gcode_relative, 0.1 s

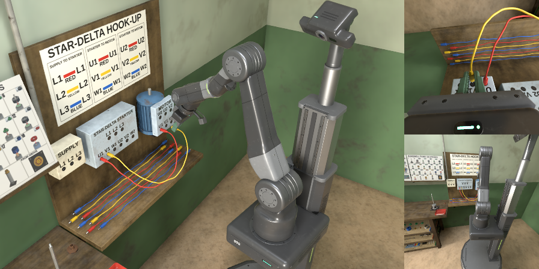R -7 -557 974, 7 -45 -89, 99 16 0, 12. Base. Camera 939 465 1903, -60 -56 -57, -68 73 0

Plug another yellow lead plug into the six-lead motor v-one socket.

G91 G1 X-0.2 Y-1.9 Z-0.9 A0.0 B0.0 C0.0 S0.5
